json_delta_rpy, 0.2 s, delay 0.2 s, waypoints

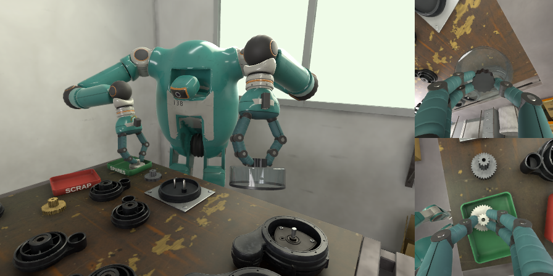R 387 -131 34, 19 25 -95, 81 -58 1, 12, tips 0 -18 145, 12 12 146, -12 10 146. L 619 259 147, 35 2 -94, -30 95 -9, 29, tips 0 24 145, 12 -23 146, -12 -22 146. Base. Camera 1113 226 325, -95 -15 -27, -15 99 1

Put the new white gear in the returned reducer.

{"right": {"position": {"x": 0.0, "y": 0.1, "z": -0.4}, "rotation": {"roll": 0.1, "pitch": 0.0, "yaw": -1.0}, "grip": 0.06, "thumb": {"thumb_x": 0.0, "thumb_y": 4.5, "thumb_z": -1.0}, "index": {"index_x": 0.0, "index_y": -2.5, "index_z": -0.5}, "middle": {"middle_x": 0.0, "middle_y": -2.5, "middle_z": -0.2}}, "left": {"position": {"x": 0.0, "y": 0.0, "z": 0.2}, "rotation": {"roll": -0.3, "pitch": 0.4, "yaw": -0.4}, "grip": 0.12, "thumb": {"thumb_x": 0.0, "thumb_y": -27.0, "thumb_z": -11.2}, "index": {"index_x": 0.0, "index_y": 22.0, "index_z": -8.0}, "middle": {"middle_x": 0.0, "middle_y": 19.0, "middle_z": -6.4}}, "base": {"forward": -0.6, "left": 0.3, "turn_left": 0.0}}
